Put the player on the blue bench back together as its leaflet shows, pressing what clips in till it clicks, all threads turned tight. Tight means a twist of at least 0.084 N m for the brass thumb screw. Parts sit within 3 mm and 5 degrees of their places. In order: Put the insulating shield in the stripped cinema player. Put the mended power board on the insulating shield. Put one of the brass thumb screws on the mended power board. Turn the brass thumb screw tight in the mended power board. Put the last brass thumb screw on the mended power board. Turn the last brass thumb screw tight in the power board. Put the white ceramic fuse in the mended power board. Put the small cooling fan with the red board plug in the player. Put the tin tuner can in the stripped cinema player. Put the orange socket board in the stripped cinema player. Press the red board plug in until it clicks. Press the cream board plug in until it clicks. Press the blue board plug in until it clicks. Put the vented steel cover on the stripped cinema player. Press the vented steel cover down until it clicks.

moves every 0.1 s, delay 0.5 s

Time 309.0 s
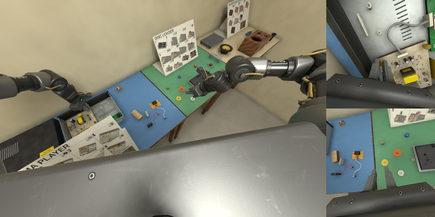C561 R541634349460582541571500570022e630561315 L373669337500600500497500400011e370557291

L500499500500504500500
hold
L500499500500502500500
hold
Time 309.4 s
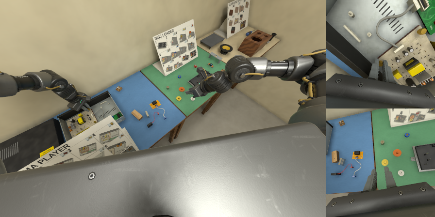C561 R541634349460582541571500570022e630561315 L373669337500600500469500405011e371555292

hold
hold
hold
L500498500
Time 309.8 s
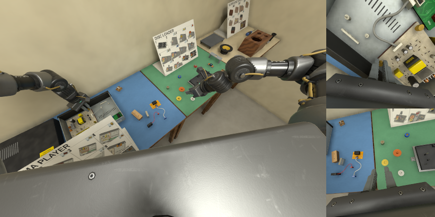C561 R541634349460582541571500570022e630561315 L373669337500600500462500407011e371555292

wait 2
L501498500501500500510
L501498500501500500508
L501498500500500500500
hold
L500500499500488500500
L499500499500467500500
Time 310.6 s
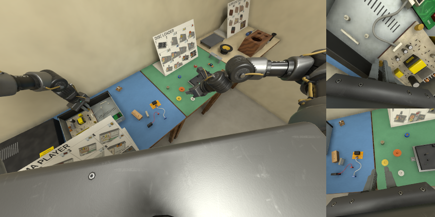C561 R541634349460582541571500570022e630561315 L373669337500600500461500408011e371555292

L499500499500451500500
L499500500500445500500
L501501500500444500500
L500500500500444500500
